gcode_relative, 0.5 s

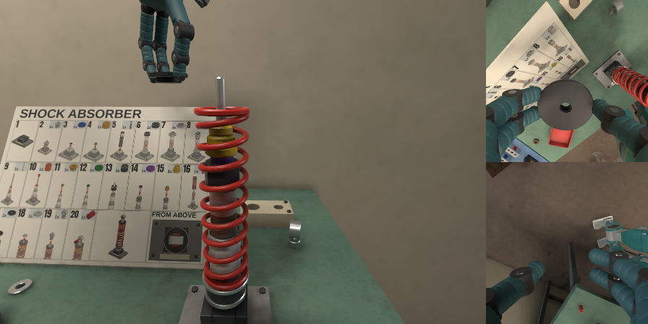R 323 -300 307, -1 0 -100, -97 25 0, 46, tips 0 -32 145, 12 31 146, -12 31 147. L 349 413 324, -1 0 -100, -4 -100 0, 50, tips 0 33 145, 12 -33 146, -12 -34 147. Base. Head 46 17. Camera 173 67 290, 67 69 -29, 72 -70 0

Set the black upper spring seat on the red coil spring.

T1 G91 G1 X0.0 Y0.0 Z0.0 A0.0 B0.0 C0.0 S46.7
T2 G91 G1 X-36.8 Y-95.8 Z22.9 A0.0 B0.0 C0.0 S35.3
